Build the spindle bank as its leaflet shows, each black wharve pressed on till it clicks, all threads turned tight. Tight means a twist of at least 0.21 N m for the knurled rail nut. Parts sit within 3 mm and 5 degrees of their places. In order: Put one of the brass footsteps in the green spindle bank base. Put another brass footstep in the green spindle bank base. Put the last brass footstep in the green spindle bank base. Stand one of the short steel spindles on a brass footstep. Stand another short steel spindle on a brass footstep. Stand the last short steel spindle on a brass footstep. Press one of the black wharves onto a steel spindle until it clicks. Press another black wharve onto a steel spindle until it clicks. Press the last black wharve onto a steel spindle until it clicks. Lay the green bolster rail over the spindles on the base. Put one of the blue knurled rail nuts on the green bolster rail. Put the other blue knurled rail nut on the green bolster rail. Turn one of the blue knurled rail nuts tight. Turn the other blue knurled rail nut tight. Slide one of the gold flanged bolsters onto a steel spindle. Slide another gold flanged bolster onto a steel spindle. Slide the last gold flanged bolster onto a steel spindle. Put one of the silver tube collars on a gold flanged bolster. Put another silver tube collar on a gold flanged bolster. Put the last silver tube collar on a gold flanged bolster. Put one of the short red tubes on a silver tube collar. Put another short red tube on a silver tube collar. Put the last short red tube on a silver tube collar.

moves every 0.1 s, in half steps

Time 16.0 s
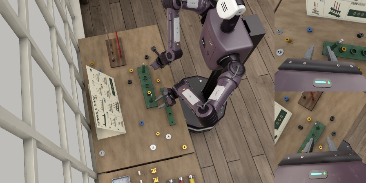C567 R513898465466590528562500578044e537779497 L519916399437575482472499596044e575817351

R514558480508444514500e472562471 L496514395497502508500e634518431
R516556482507446516500e476564470 L497518394497500511500e624528452
R514558483505448517500e478570471 L500522394497498508500e611534467
R514558483504450518500e479576476 L503528397497502506500e598534483
R514560480501450518500e482584476 L500532402497506503500e577528487
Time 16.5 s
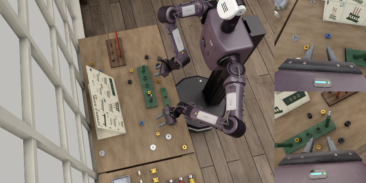C567 R517914459443581510516500599044e531798490 L519923370432570481472499596044e608824339

R514560480501452518500e486584480 L500530419499508501500e551520498
R516556482500456520500e489584486 L501526443500508500500e528514500
R514548486498464516500e492574494 L500518466500508500500e516510502
R513536490497474511500e493556501 L502510479500506500500
R509524494497482508500e493540504 L502504490
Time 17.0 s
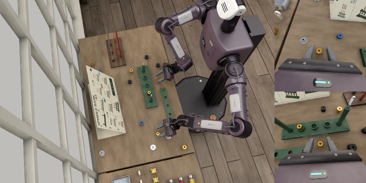C567 R521927455432572488483500598044e528818487 L518929357431570485479499598044e617828338

R506514497497490506500e494528508 L501502496
R504506499499494504500e497520508
R503504500e496516510
Re496506510 Le501506499
hold
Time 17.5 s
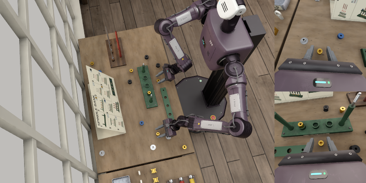C567 R521929454431571485479500598044e527823489 L518929357431570485479499598044e617828338

hold
hold
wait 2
R503498503 L501498504
R504498504 L500498506
R504498504
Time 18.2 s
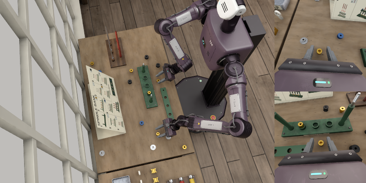C567 R521929454431571485479500598044e527823489 L518929357431570485479499598044e617828338

hold
hold
R501514504e496518510
R503530506500500500460e491538520
R501528504500500500460e491538523
R501516501500500500460e493526518
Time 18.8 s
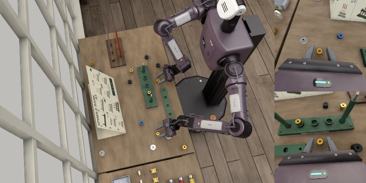C567 R521934455431571485479500598043e526830492 L518929357431570485479499598044e617828338

R501508501
R503502503500500500471
hold
hold
hold
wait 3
